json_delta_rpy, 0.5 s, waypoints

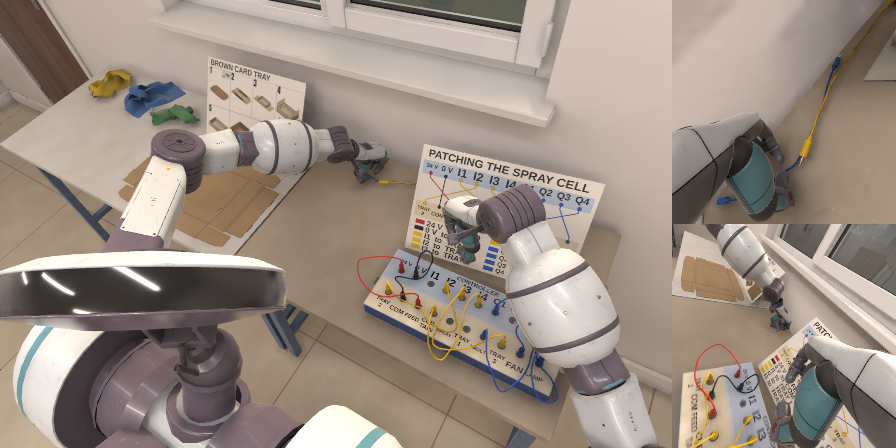R 663 -109 228, -6 3 -100, 71 70 -3, 19, tips 24 30 133, 25 86 135, 9 54 93. L 942 295 1, 4 13 -99, -96 29 0, 5, tips 24 -40 134, 26 -77 135, 9 -54 93. Base. Camera 85 -299 1084, 46 42 -78, 54 -83 -14

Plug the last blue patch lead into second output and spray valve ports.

{"right": {"position": {"x": 0.4, "y": 0.2, "z": -0.1}, "thumb": {"thumb_x": -0.1, "thumb_y": 0.1, "thumb_z": -0.2}, "index": {"index_x": 0.1, "index_y": -0.4, "index_z": -0.1}, "middle": {"middle_x": 0.0, "middle_y": 0.0, "middle_z": 0.1}}, "left": {"position": {"x": -1.0, "y": 0.7, "z": -3.2}, "rotation": {"roll": 0.2, "pitch": 0.2, "yaw": 0.0}, "grip": 0.00, "thumb": {"thumb_x": 0.3, "thumb_y": -6.1, "thumb_z": -0.1}, "index": {"index_x": 1.0, "index_y": 8.9, "index_z": 0.5}, "middle": {"middle_x": 0.0, "middle_y": -0.3, "middle_z": -0.7}}, "base": {"forward": 0.1, "left": 0.0, "turn_left": 0.0}}
